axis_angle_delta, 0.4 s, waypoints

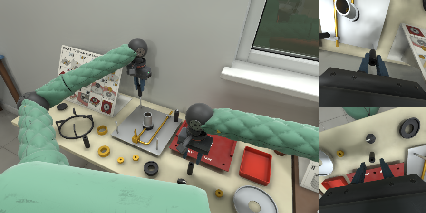R 514 138 101, 0 1 -100, -22 98 1, 41. L 667 557 153, 0 0 -100, -22 98 0, 20. Base. Camera 68 -67 731, 60 49 -63, 64 -76 2

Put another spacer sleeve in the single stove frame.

right position: 0.0 0.0 0.0
left position: -0.1 0.0 -1.1; gripper: 1.8
base: 0.0 0.0 0.0
